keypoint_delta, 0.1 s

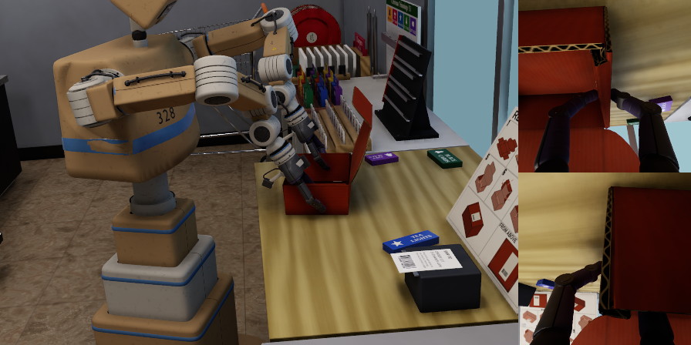R 108 645 1509, 53 84 -12, 17 4 98, 2, tips 0 -6 144, 0 13 144. L 145 619 1738, 48 87 -8, 17 0 99, 12, tips 0 13 143, 0 -16 143. Base. Camera 669, -2 34 94, 100 7 0

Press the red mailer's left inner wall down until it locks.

R501502500499501503497501495t500526483i500462474 L500507501501499487505499511t500481492i500521492 B500500500
